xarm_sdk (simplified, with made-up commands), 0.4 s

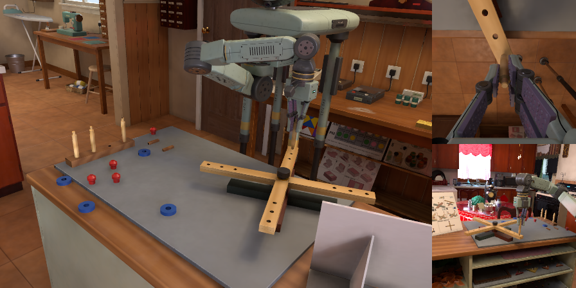R 431 344 157, 0 0 -100, 9 -100 0, 11. Base. Camera 1354 914 556, -64 -65 -41, -72 69 4
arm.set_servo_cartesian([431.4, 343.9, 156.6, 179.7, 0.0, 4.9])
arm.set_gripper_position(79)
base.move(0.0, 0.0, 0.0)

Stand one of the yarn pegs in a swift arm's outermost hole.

arm.set_servo_cartesian([431.3, 343.9, 145.9, 179.8, 0.0, 4.9])
arm.set_gripper_position(1)
base.move(0.0, -0.1, 0.0)
